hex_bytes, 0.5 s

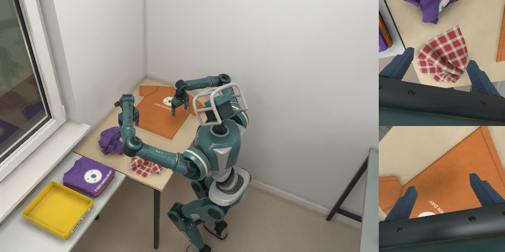R 47 1507 1657, 0 100 3, -75 2 -67, 92. L -240 1429 1407, 0 100 0, 75 0 67, 92. Base. Camera 1649, 5 70 71, 100 -7 0

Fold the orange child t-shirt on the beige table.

5744738808917B2BFC45F845B8B9337F57FEBFD44C800800800
